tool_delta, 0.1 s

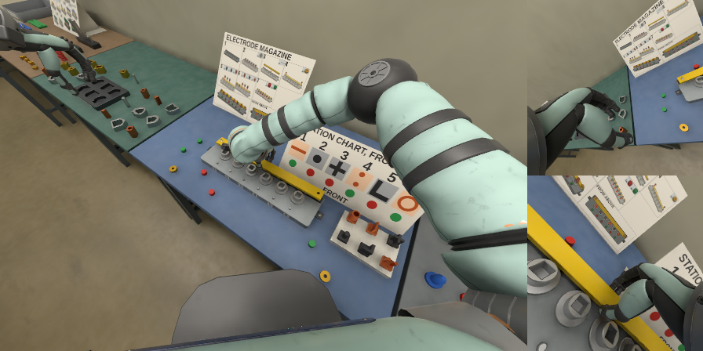R 10 514 408, 3 100 -2, 58 0 82, 28, tips 14 17 105, 18 58 106, 4 59 105. L -400 231 406, 0 100 0, -11 0 -99, 41, tips 12 -12 105, 18 -66 105, 3 -66 106. Base. Head -6 50. Camera 571, 1 82 57, 100 -1 0

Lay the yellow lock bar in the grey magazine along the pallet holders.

R500500502500501501485t502526492i499482494m499491497 L500500500500500500501t500500500i500500500 B500500500
